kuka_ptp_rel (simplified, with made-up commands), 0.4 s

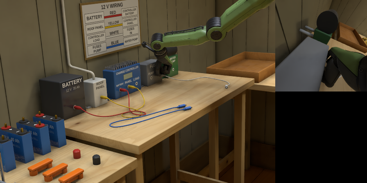R joints 35 37 42 -90 124, 460 -601 30, 23 -8 -97, -81 -57 -15, 2, tips 14 36 105, 19 60 108, 7 45 62, -10 43 56. Torso joints 786. Base. Camera 1056 1362 530, -22 -94 -27, -97 25 -6

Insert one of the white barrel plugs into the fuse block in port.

PTP_REL {A1 -0.35, A2 -0.03, A3 0.88, A4 -0.61, A5 0.18}
GRIP(12.1)
SET_thumb({thumb_x 1.2, thumb_y -7.6, thumb_z 1.7})
SET_index({index_x -2.1, index_y 6.3, index_z 0.2})
SET_middle({middle_x 0.0, middle_y -1.0, middle_z 5.6})
SET_ring({ring_x 0.0, ring_y -2.1, ring_z 5.0})
SET_base({forward -0.3, left 0.0, turn_left -0.05})
